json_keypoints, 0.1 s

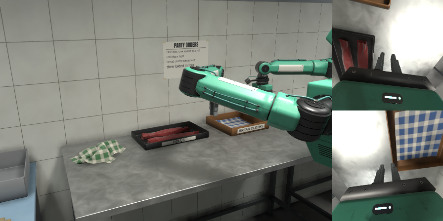R 617 -151 160, -1 0 -100, 100 -6 -1, 20. L 640 165 160, 0 0 -100, -100 6 0, 20. Base. Camera -447 1047 567, 84 -47 -27, -49 -87 -3
{"right": {"points": [618.3, -150.6, 280.1, 597.5, -149.9, 160.2, 637.2, -152.3, 159.9]}, "left": {"points": [639.6, 164.5, 279.9, 620.1, 166.3, 159.8, 659.6, 163.7, 159.9]}, "base": [0.0, 0.0, 0.000]}

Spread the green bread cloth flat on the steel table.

{"right": {"points": [617.5, -149.8, 280.6, 596.7, -149.3, 160.8, 636.4, -151.7, 160.5]}, "left": {"points": [638.7, 165.2, 280.3, 619.3, 166.9, 160.2, 658.8, 164.3, 160.3]}, "base": [-0.7, 53.0, 0.000]}
